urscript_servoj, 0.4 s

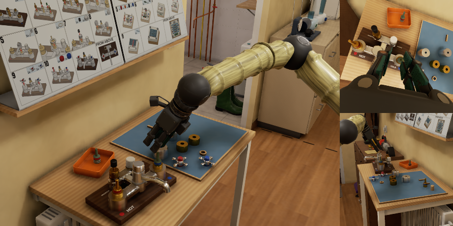R joints 124 36 71 100 87 82 -98, 825 -142 181, 47 -17 -86, -35 -94 -1, 32. Torso joints 460. Base. Camera 577 797 781, 19 -87 -46, -97 -23 3
servoj([2.1620, 0.6270, 1.2412, 1.7533, 1.5163, 1.4397, -1.7042])
rq_move(183)
set_torso([0.460])
set_base([0.000, 0.000, 0.0000])

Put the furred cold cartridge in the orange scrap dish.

servoj([2.1601, 0.6837, 1.2157, 1.8212, 1.4932, 1.4250, -1.6875])
set_base([0.000, 0.000, 0.0003])
